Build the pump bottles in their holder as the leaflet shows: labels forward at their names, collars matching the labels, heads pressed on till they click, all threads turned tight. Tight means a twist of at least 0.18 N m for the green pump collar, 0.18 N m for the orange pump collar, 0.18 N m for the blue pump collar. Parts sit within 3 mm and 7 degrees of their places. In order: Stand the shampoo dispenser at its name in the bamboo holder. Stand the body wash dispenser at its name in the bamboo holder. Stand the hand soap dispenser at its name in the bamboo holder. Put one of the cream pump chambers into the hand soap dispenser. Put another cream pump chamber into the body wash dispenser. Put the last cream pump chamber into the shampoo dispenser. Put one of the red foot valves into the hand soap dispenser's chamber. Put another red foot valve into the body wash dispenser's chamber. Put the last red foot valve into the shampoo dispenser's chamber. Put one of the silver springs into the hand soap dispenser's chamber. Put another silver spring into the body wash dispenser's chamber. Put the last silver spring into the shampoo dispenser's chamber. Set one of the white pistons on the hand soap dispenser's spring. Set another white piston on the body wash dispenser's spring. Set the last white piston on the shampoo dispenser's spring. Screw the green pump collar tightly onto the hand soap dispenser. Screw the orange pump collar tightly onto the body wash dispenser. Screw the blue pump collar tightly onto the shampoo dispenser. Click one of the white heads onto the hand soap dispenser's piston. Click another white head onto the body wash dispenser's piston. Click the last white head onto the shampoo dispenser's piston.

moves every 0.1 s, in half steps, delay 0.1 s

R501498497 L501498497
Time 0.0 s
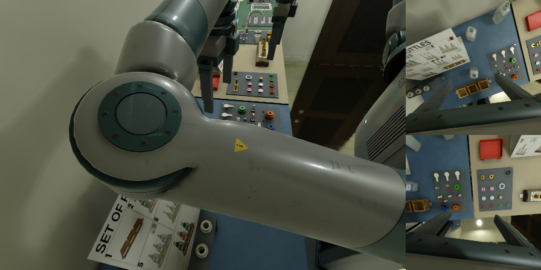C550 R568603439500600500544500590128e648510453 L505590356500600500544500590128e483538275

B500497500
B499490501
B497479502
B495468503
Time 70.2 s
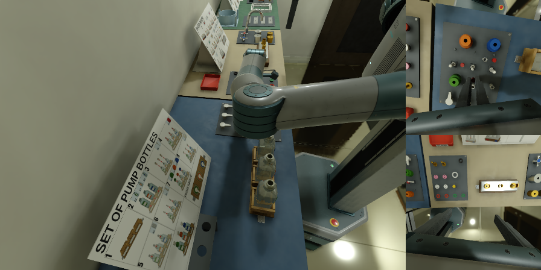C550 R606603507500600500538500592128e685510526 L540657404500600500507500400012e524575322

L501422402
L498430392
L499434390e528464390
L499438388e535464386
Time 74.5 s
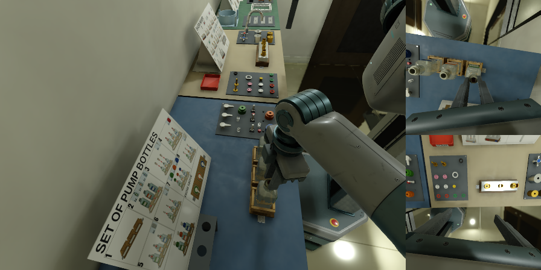C550 R606603507500600500538500592128e685510526 L538632307500600500507500400024e580571234

hold
hold
L502494499
L502490501
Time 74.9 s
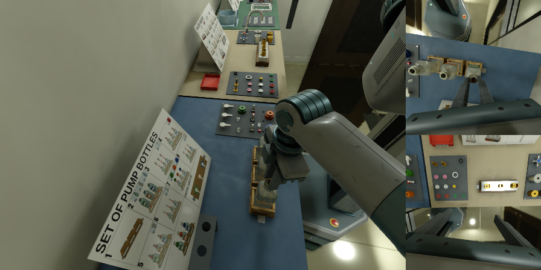C550 R606603507500600500538500592128e685510526 L538632307500600500507500400024e580571234

L503476512500504500500
L506466527500508500500
L509470558500520500500
L513482588500532500500
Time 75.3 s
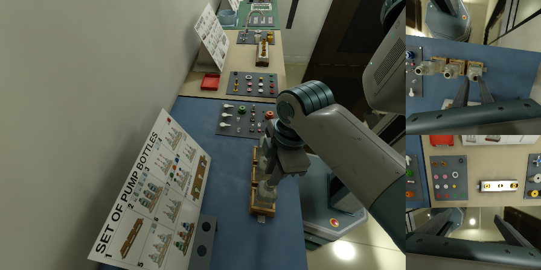C550 R606603507500600500538500592128e685510526 L538627311500600500502500400024e576570236

L517492614500546500500e405468567
L518498626500554500500
L520500632500560500500
L520502632502564499500
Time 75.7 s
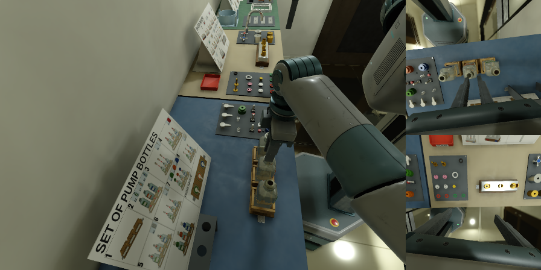C550 R606603507500600500538500592128e685510526 L541627332500600499471499404024e558564250

L520504632502568499500
L520508632502570499500e406482621
L520514632502572499500e413486630
L519522630502572499500e422494633
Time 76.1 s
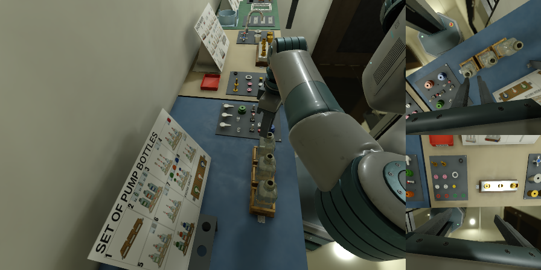C550 R606603507500600500538500592128e685510526 L544628356500600499434499425024e541561272

L519530630502572499500e430506639
L520536627502572499500e440512636
L517542624502570499500
L518548620502568499500
